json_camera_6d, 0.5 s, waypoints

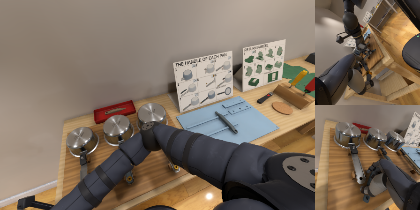R -257 323 503, -22 64 74, 30 -67 68, 30, tips 15 16 125, 15 78 126, 6 43 74, -10 40 66, -21 39 60. L -435 376 394, 16 35 92, -88 47 -3, 5, tips 20 -32 107, 21 -59 108, 7 -45 63, -10 -42 56, -22 -42 50. Base. Head -23 46. Camera 1401, 0 -70 -72
{"right": {"position": [-0.257, 0.323, 0.503], "rotation": [-0.929, -0.368, 0.048, 0.301, -0.673, 0.676], "gripper": 0.030, "thumb": [0.015, 0.016, 0.125], "index": [0.015, 0.078, 0.126], "middle": [0.006, 0.043, 0.074], "ring": [-0.010, 0.040, 0.066], "little": [-0.021, 0.039, 0.060]}, "left": {"position": [-0.435, 0.376, 0.394], "rotation": [0.446, 0.808, -0.385, -0.881, 0.473, -0.027], "gripper": 0.005, "thumb": [0.020, -0.032, 0.107], "index": [0.021, -0.059, 0.108], "middle": [0.007, -0.045, 0.063], "ring": [-0.010, -0.042, 0.056], "little": [-0.022, -0.042, 0.050]}, "base": [0.000, 0.000, 0.000], "head": [-0.400, 0.799]}

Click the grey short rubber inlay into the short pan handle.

{"right": {"position": [-0.243, 0.328, 0.501], "rotation": [-0.928, -0.369, 0.046, 0.301, -0.673, 0.675], "gripper": 0.030, "thumb": [0.015, 0.016, 0.125], "index": [0.015, 0.078, 0.126], "middle": [0.006, 0.043, 0.074], "ring": [-0.010, 0.040, 0.067], "little": [-0.021, 0.039, 0.060]}, "left": {"position": [-0.435, 0.375, 0.394], "rotation": [0.446, 0.808, -0.385, -0.881, 0.473, -0.027], "gripper": 0.000, "thumb": [0.021, -0.045, 0.101], "index": [0.021, -0.048, 0.101], "middle": [0.007, -0.045, 0.063], "ring": [-0.010, -0.043, 0.056], "little": [-0.022, -0.042, 0.050]}, "base": [0.000, 0.000, 0.000], "head": [-0.402, 0.798]}
